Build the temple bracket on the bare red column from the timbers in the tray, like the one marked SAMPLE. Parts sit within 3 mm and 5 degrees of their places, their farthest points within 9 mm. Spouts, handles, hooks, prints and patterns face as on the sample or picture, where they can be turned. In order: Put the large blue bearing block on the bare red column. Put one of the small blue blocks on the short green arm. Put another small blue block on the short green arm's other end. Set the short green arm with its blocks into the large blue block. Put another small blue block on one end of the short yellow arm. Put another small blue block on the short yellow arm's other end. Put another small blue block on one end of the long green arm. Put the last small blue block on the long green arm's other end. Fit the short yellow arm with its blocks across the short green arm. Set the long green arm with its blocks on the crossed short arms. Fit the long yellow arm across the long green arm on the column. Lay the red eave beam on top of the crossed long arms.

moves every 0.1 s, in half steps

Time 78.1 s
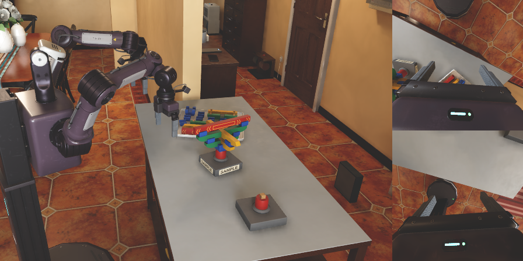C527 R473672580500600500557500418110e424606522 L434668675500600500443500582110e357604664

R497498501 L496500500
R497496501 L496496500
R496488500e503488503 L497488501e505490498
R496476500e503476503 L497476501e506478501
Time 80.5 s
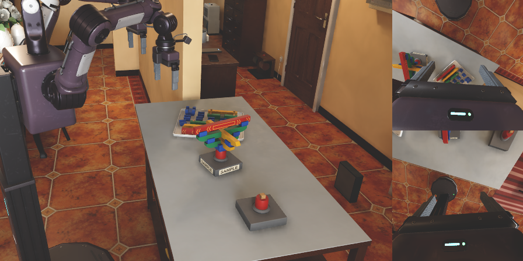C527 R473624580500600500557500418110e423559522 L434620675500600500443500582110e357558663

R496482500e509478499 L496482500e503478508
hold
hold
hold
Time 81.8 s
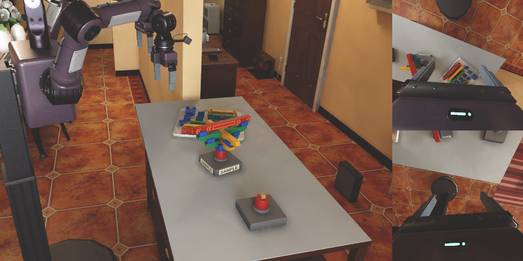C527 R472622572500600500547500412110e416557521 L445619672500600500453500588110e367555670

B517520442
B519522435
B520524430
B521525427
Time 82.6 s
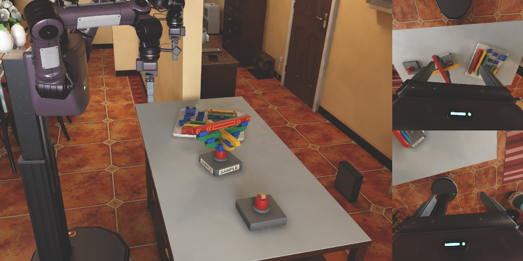C527 R462622547500600500505500400110e389557523 L480618648500600500495500600110e408554679

B523527422
B522526424
B521525428
B520523432
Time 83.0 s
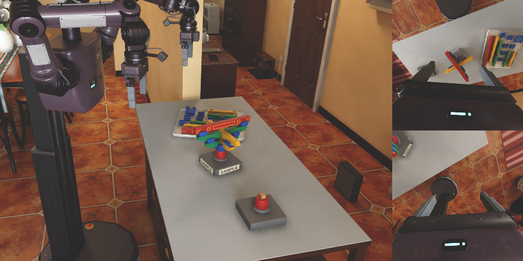C527 R452622536500600500482500402110e376557530 L493619630500600500519500598110e430554677

B518522437
B516520444
B514517451
B512514458
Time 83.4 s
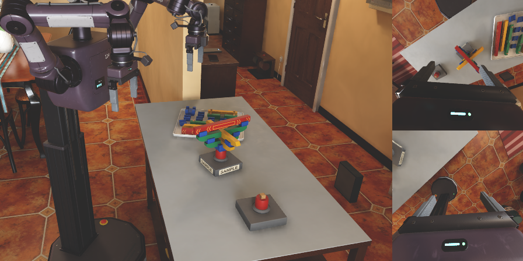C527 R443622529500600500464500407110e367557537 L500618614500600500536500593110e447554672

B509512466
B507509475
B504506484
B502503492
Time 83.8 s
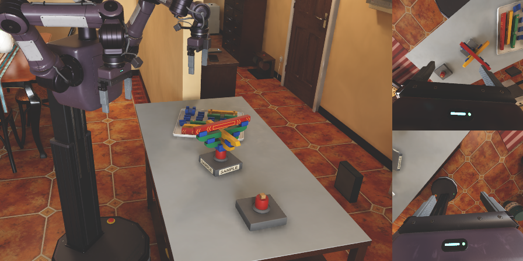C527 R438622526500600500457500410110e363557540 L503618606500600500543500590110e454554669

hold
hold
hold
hold
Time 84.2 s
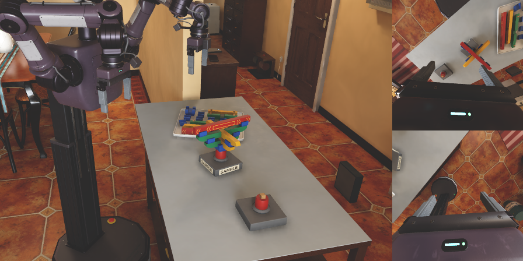C527 R438622526500600500456500410110e363557541 L502618606500600500544500590110e454554668

hold
hold
hold
hold
E505501
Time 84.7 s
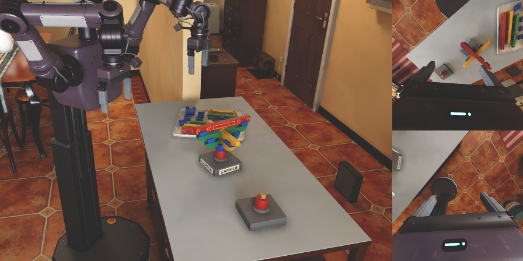C527 R438622526500600500456500410110e363557541 L503618606500600500544500590110e454554668

E523507
E553517
E587528
E616537
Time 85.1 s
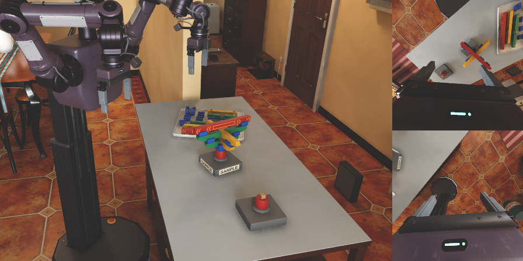C527 R438622526500600500456500410110e363557541 L503618606500600500544500590110e454554668

E634542
E640544
E632542
E612536
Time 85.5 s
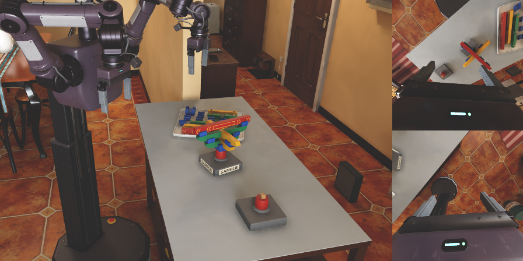C527 R438622526500600500456500410110e363557541 L503618606500600500544500590110e454554668

E581526
E546514
hold
hold
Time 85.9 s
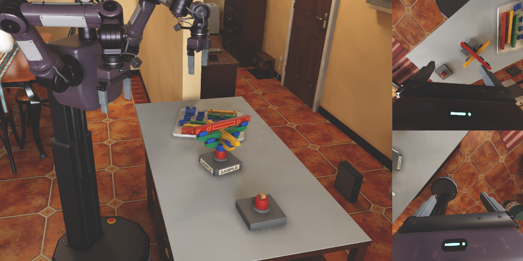C527 R438622526500600500456500410110e363557541 L503618606500600500544500590110e454554668

hold
hold
hold
hold
L499524506
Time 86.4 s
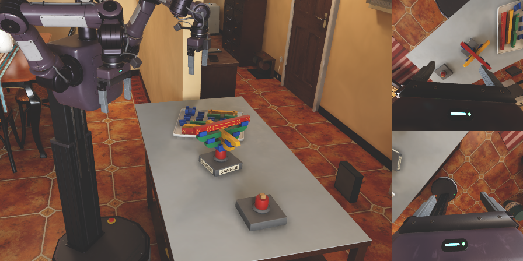C527 R438622526500600500456500410110e363557541 L503619606500600500544500590110e454554668

L502552510500500500460
L511578520500498500460
L520592530500498500460
L526594542e550534541
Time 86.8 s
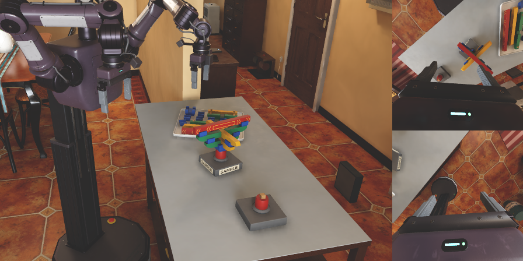C527 R438622526500600500456500410110e363557541 L506637611500600501543499590092e465560676

L530588552498498499470
L533582560498496499500e549546547
L535578565500496500500
L537574570500496500500e538548547
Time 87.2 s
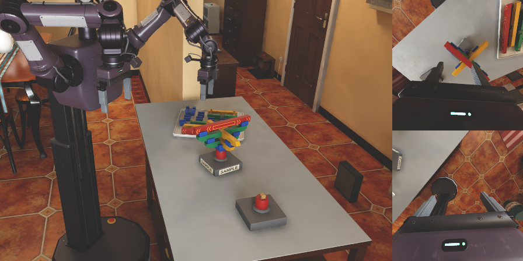C527 R438622526500600500456500410110e363557541 L514656624500600500541500591069e475569687

L538570573500496500500e537552551
L538566578500496500500
L535564580500496500500e523550553
L532560583501494498500
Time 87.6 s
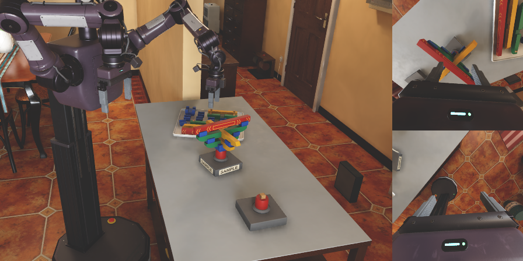C527 R438622526500600500456500410110e363557541 L523671641499600500537500593069e481580700

L530558587501494498500e510548552
L527556588500496500500e507550555
L524556591500494500500e501546553
L521554592501494498500e496550555
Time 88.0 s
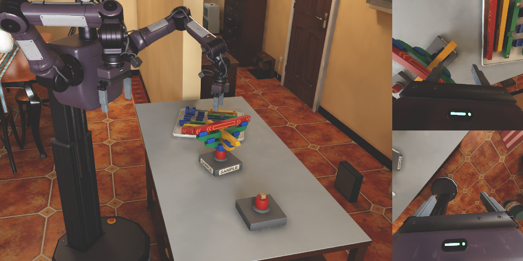C527 R438622526500600500456500410110e363557540 L529684661500600500533500594069e482590713

L516552594501494498500e492552553
L512548594500494500500e485550555
L506546596500494500500e480544552
L500546596500494500500e475548552
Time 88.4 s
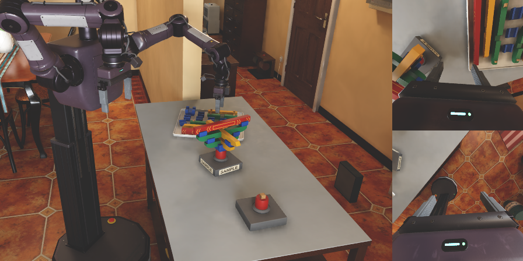C527 R438622526500600500456500410110e363557541 L532695682500600500529500596069e478602726

L497546597501494498500
L490544598501494498500
L484542598500494500500e463540545
L480540596500494500500e459544545
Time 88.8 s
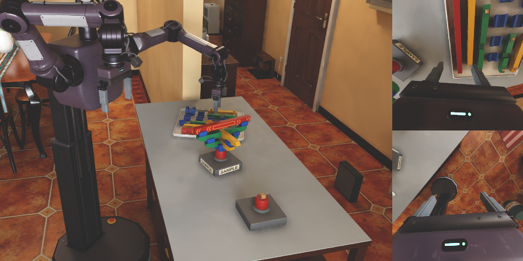C527 R438622526500600500456500410110e363557541 L530705704500600499525501597069e470612738

L475538598500494500500e456540542
L469536598501494498500e451534538
L464536593501494498500
L458534593502494501500
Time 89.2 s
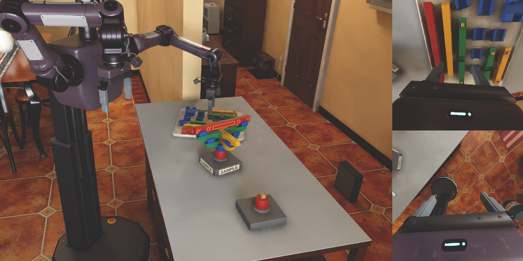C527 R438622527500600500456500410110e363557541 L523714726500600499520501598069e458620747

L454532591502494501500
L450530590e450516526
L449530589501496498500e447508523
L442530588500494500500e446508518
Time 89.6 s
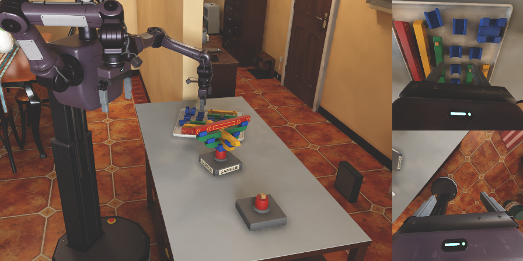C527 R438622526500600500456500410110e363557541 L512722746500600500517500599069e446624753

L439528585500494500500
L440526579500494500500
L444524569501496498500
L455518553501496498500
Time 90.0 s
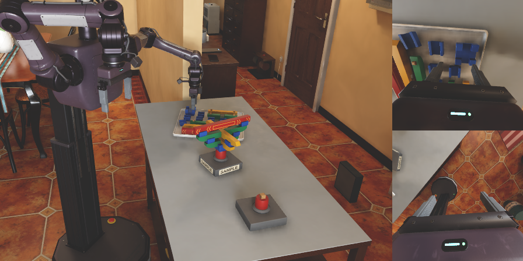C527 R438622527500600500456500410110e363557540 L500728763500600500513500599069e434625756

L467512536
L478506521
L486504512
L493502506
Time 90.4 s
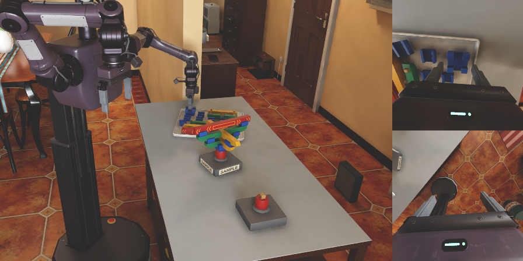C527 R438622526500600500456500410110e364557540 L496729768500600500512500599069e431625757

L495500502
L496498500500498500500
hold
hold
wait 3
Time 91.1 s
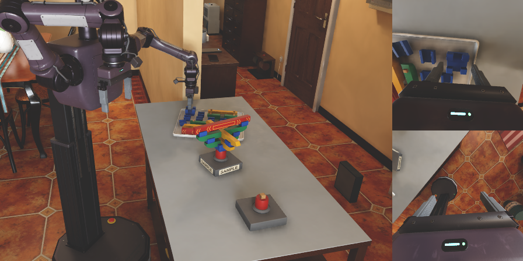C527 R438622526500600500456500410110e364557541 L496730768500600500511500599069e431625757

L497496497
hold
hold
hold
L496512500e509510499
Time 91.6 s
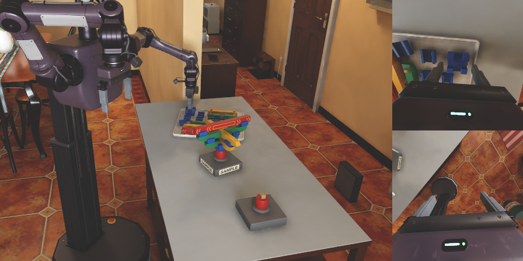C527 R438622526500600500456500410110e364557540 L496729768500600500511500599069e431625757

L498528499
L500532500
L500528500
L498520499502498501500e526488496
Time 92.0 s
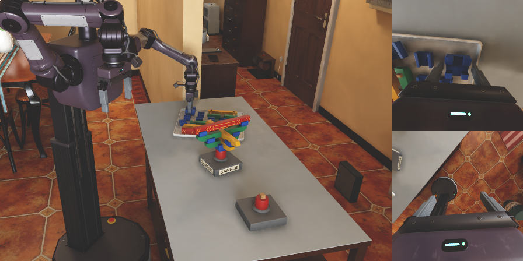C527 R438622527500600500456500410110e364557541 L496736768500600500511500599069e434627756

L496512498502498501460
L496506498500500500460
L498502499500500500460
hold
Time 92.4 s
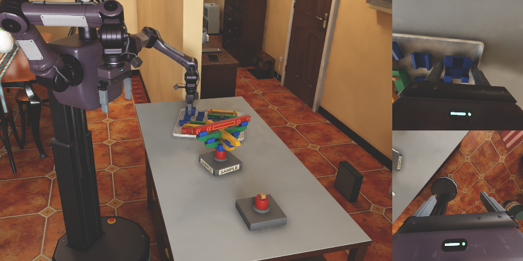C527 R438622526500600500456500410110e364557540 L496738768499600500511500599069e437625756

hold
L498498499498500499460
L498498499498500499490
L498498499501500498490
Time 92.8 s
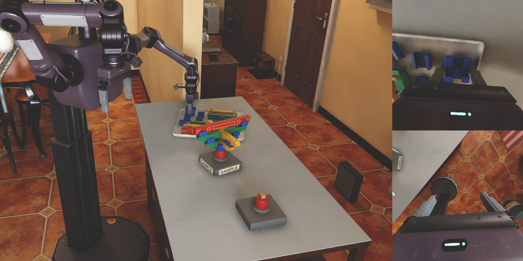C527 R438622526500600500456500410110e364557540 L496738768499600500511500599057e437625756

L498498499501500498490
L496498498500500500500
hold
hold
L498482499
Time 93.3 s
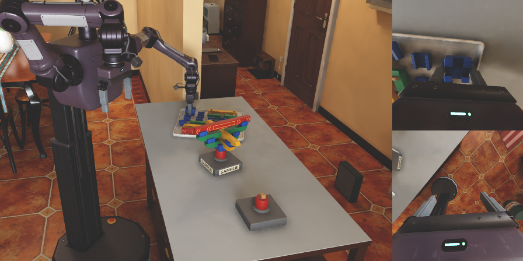C527 R438622526500600500456500410110e364557540 L496738768500600500511500599057e437625756

L499464497
L506458492
L519458482
L542452464
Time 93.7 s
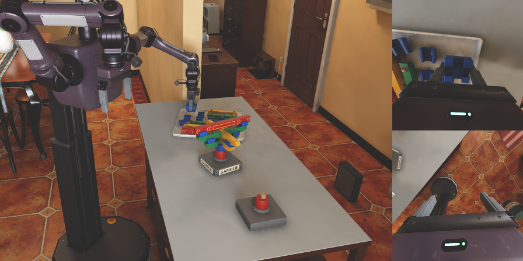C527 R438622527500600500456500410110e364557540 L498730766500600500511500599057e434624756

L560448447
L568448438
L570448434
L564448432
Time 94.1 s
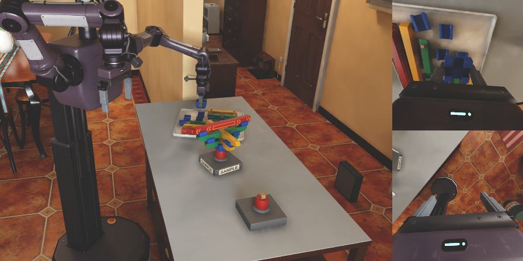C527 R438622526500600500456500410110e364557540 L513719753500600500511500599057e445623754

L561450428500502500500
L560452426500506500500
L558452425500508500500
L557450422500510500500
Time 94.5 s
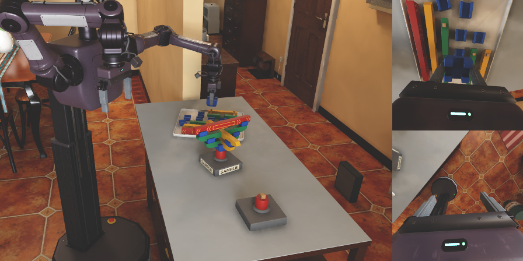C527 R438622526500600500456500410110e363557540 L527709737499600500514500599057e457620748

L555450419500514500500
L549452417500516500500
L545454415500518500500e556476450
L541454411498520499500e557466444
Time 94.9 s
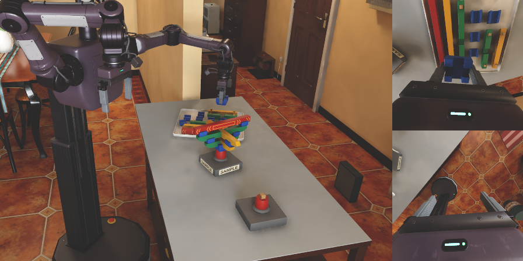C527 R438622526500600500456500410110e363557541 L539699718499600500526500597057e470616738

L539452410499522497500e551456442
L533454408501524498500e549458436
L530454406500524500500e548462429
L524458404500526500500e542464429
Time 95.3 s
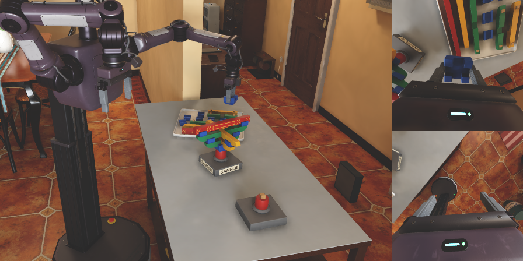C527 R438622526500600500456500410110e363557541 L548689698499600500543500590057e480607725

L520458402500528500500e534460425
L517458401500528500500e531466422
L510460400500530500500e526468420
L505464398498530499500e523468416
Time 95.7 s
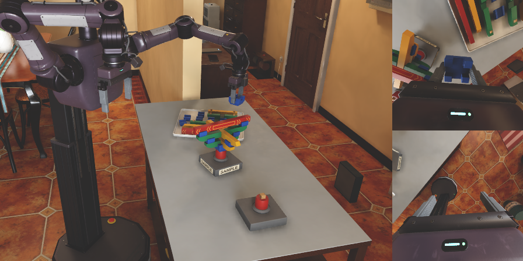C527 R438622526500600500456500410110e363557541 L552680676499600500562500579057e487599709

L502464399499530497500e518472418
L499466397501532498500
L494470397500532500500e510482411
L489474395500532500500e502480409
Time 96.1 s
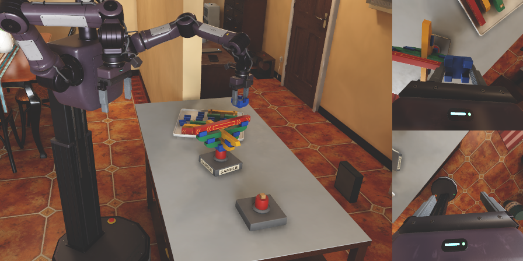C527 R438622526500600500456500410110e363557541 L552673653500600500579500561057e490593692

L486476396498532499500e499486410
L480482395498534499500e498496414
L476490398500534500500e495504411
L476504405500532500500e492510412
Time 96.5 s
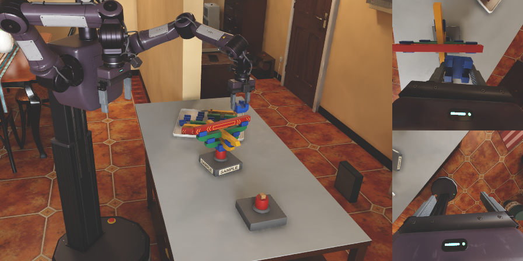C527 R438622526500600500456500410110e363557541 L549670629500600500592500539057e489591674

L475518417500528500500
L482530446498518499500
L490532474498508499500
L495520496
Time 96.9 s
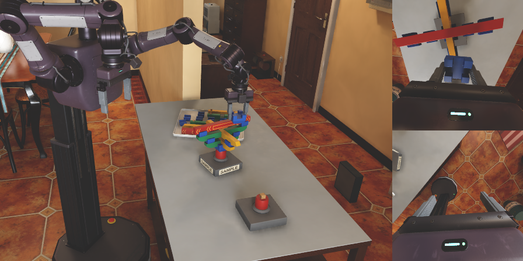C527 R438622526500600500456500410110e363557541 L545676616500600500597500525057e488594664

L498504504
hold
hold
L495500502500502500500
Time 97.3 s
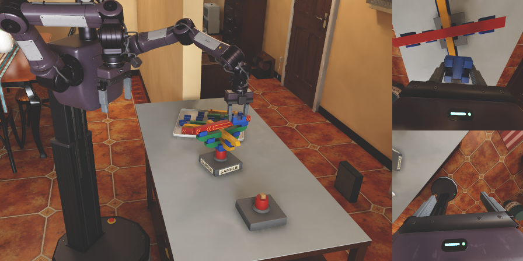C527 R438622526500600500456500410110e363557541 L546676616500600500597500525057e488595664

L497500503
B502498500
B507492500
B514484501
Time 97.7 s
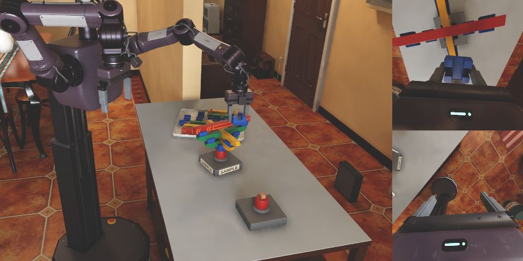C527 R438622525500600500456500410110e363557539 L546676615500600500597500524057e489595662

B521475501
B527468500
B533461500
B538456501
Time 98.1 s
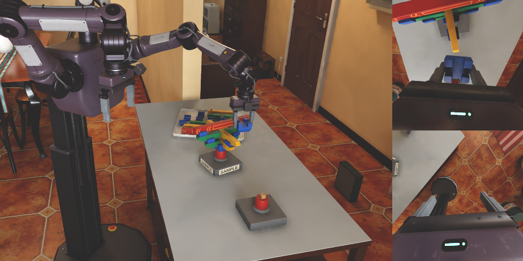C527 R443622507500600500457500410110e369557522 L551677597500600500597500524057e493595644

B540453501
B541452501
B542452501
B541453501
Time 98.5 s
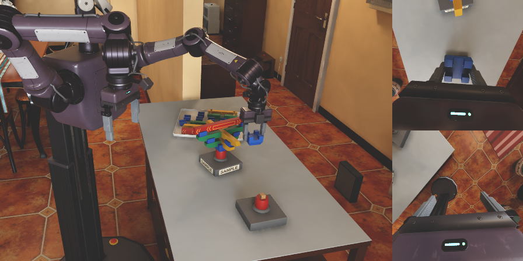C527 R451622480500600500457500410110e376557494 L558676570500600500597500525057e500595618

B539455501
B535459501
B531465501
B525471501
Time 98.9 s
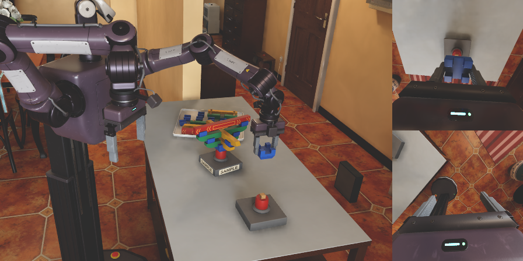C527 R458623456500600501457501410110e382557471 L565677546500600501597500525057e507595596

B518478500
B511487500
B504495500
hold
